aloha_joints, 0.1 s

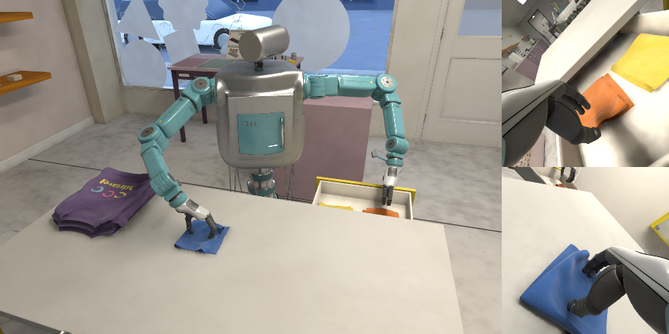R joints 65 43 -64 70 98 -61 -59, 564 -239 818, 0 1 -100, 32 95 1, 60, tips 15 9 124, 21 84 125, 4 84 125. L joints -68 79 37 101 108 -18 -41, 349 495 772, 0 0 -100, -93 36 0, 40, tips 15 -19 124, 21 -74 126, 4 -74 126. Torso joints 277. Base. Camera 1570 -64 1618, -88 1 -48, 3 100 -4
[-1.178, 1.380, 0.643, 1.765, 1.890, -0.321, -0.724, 0.42, 0.015, -0.019, 0.124, 0.021, -0.074, 0.126, 0.004, -0.074, 0.126, 1.135, 0.745, -1.112, 1.217, 1.718, -1.063, -1.028, 0.62, 0.015, 0.009, 0.124, 0.021, 0.084, 0.125, 0.004, 0.084, 0.125, 0.277, 0.000, 0.000, 0.000]

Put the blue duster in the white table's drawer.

[-1.178, 1.380, 0.643, 1.765, 1.890, -0.321, -0.724, 0.42, 0.016, -0.019, 0.124, 0.021, -0.074, 0.125, 0.004, -0.074, 0.126, 1.132, 0.734, -1.122, 1.246, 1.694, -1.048, -0.985, 0.63, 0.015, 0.009, 0.125, 0.022, 0.085, 0.126, 0.005, 0.085, 0.125, 0.277, 0.000, 0.000, 0.000]
